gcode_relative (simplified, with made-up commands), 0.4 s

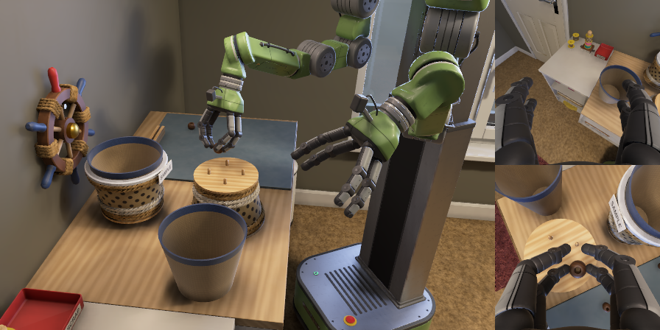R 606 19 1017, 37 28 -89, 61 -80 0, 14, tips 19 -17 145, 18 14 145, -18 20 147, -18 -20 147. L 560 471 1176, 79 0 -62, 0 -100 0, 126, tips 18 74 147, 18 -74 147, -18 -74 147, -18 74 147. Base. Camera 933 1034 1613, -32 -79 -53, -93 37 2

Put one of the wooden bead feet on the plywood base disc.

T1 G91 G1 X11.9 Y74.0 Z-8.1 A0.0 B0.0 C6.8 S14.2
